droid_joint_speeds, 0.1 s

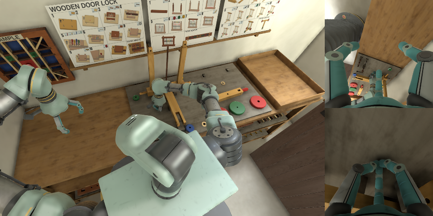R joints 60 35 -79 76 95 -92 81, 539 -244 835, 0 0 -100, 98 -21 0, 0, tips 0 -5 146, 6 4 147, -6 4 146. L joints 104 45 -90 106 -119 119 66, 473 228 1169, 0 0 -100, 71 70 0, 100, tips 0 58 147, 50 -29 147, -50 -29 147. Torso joints 476. Base. Camera -26 47 1780, 49 -28 -83, -47 -88 2

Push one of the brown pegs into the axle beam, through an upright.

[0.00, 0.02, 0.00, 0.03, 0.00, 0.00, 0.01, 0.91, 0.000, -0.112, 0.021, 0.111, 0.066, 0.033, -0.106, 0.065, 0.033, 0.00, 0.00, 0.00, 0.00, 0.00, 0.00, 0.00, 0.29, 0.000, 0.000, 0.000, 0.000, 0.000, 0.000, 0.000, 0.000, 0.000, 0.000, 0.000, 0.000, 0.00]
